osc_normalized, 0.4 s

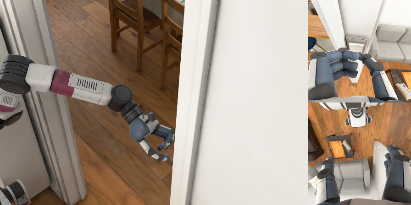R 318 15 1498, 0 0 -100, 0 100 0, 126, tips 0 -75 145, 23 74 147, 0 74 147, -23 74 147. L 654 487 1381, 90 2 -43, 3 -100 0, 0, tips 0 0 145, 23 -11 108, 0 -11 108, -23 -11 108. Camera 1184 -58 2467, -49 46 -74, 67 74 1

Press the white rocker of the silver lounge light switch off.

[0.000, 0.000, 0.000, 0.000, 0.000, 0.000, -1.00, 0.000, 0.000, 0.000, 0.000, 0.000, 0.000, 0.000, 0.000, 0.000, 0.000, 0.000, 0.000, 0.136, 0.004, -0.001, 0.003, -0.011, 0.006, 1.00, 0.000, 0.000, 0.000, 0.000, 0.000, 0.000, 0.000, 0.000, 0.000, 0.000, 0.000, 0.000]
